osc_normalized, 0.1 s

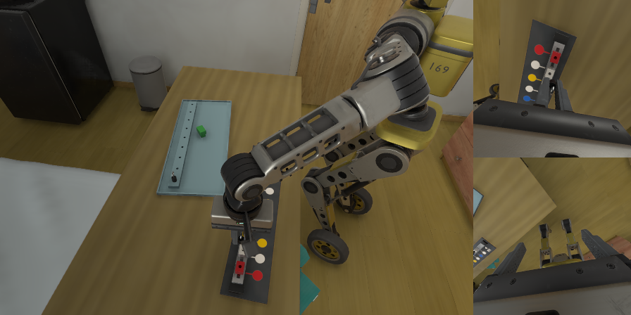R 341 -16 300, 0 0 -100, 0 -100 0, 110. L 125 744 83, 0 0 -100, 86 51 0, 12. Base. Camera -30 984 641, 39 -56 -73, -81 -59 1

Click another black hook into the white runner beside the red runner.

[0.000, 0.000, 0.000, 0.000, 0.000, 0.000, -1.00, -0.006, 0.001, -0.021, 0.008, 0.009, -0.011, 1.00, 0.000, 0.000, 0.000]
